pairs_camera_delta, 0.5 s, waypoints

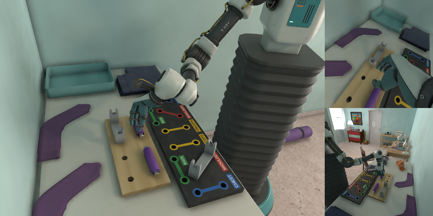R -95 61 852, -29 92 25, -47 -37 80, 35, tips 15 22 125, 21 71 126, 4 71 126, -13 72 122, -27 73 110. Base. Camera 706, 7 -81 -59

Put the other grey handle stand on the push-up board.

position x=+1 y=-1 z=+0 grip=+1 thumb thumb_x=+0 thumb_y=+0 thumb_z=+0 middle middle_x=+0 middle_y=+1 middle_z=+0 ring ring_x=+0 ring_y=+0 ring_z=+1 little little_x=+0 little_y=+0 little_z=+0 | base forward=-78 left=-53 turn_left=-2.3
